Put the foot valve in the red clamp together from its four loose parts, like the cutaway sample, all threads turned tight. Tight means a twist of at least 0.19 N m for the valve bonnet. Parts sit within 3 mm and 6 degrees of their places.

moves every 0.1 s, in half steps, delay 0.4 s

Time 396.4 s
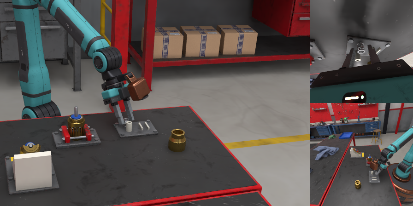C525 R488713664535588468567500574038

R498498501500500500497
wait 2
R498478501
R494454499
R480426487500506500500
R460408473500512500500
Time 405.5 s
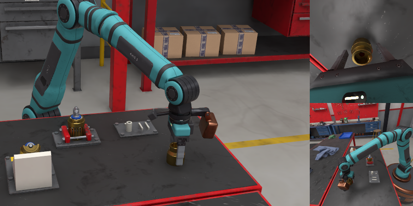C525 R531714610500600500481500598084

hold
hold
hold
R498496501500500500490
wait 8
R497474502500498500500
R490454504500494500500
R467434511500480500500
R437428520500468500500
R406428531500456500500
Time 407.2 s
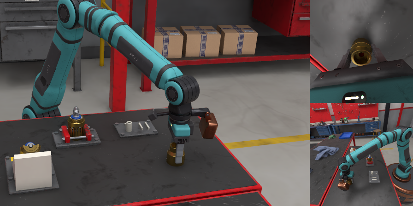C525 R531714610500600500481500598057

R388434535500452500500
R375442538500448500500
R374448539500448500500
R372450540500446500500
R372450540500446500500
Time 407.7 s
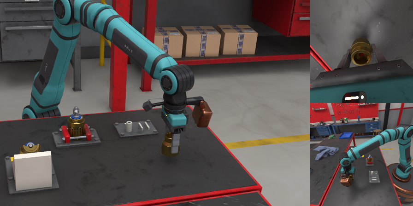C525 R524705612500600500468500595057

R372448540501446502500
R372450540501446502500
R372450540501446502500
R372450540500446500500
R370448541500448500500
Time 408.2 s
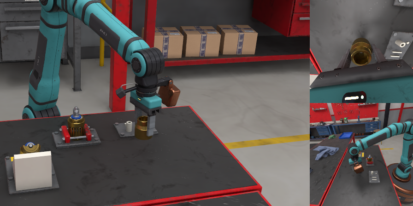C525 R501696619501600500438501579057

R370448541500448500500
R370448541498448501500
R372450540499446503500
R376452540499448503500
R384458537501450502500
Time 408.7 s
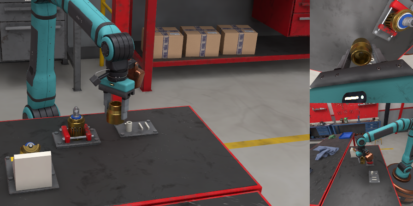C525 R477687627501600500415501553057

R409478529500460500500
R437500520500470500500
R466510510499482503500
R484508505499490503500
hold
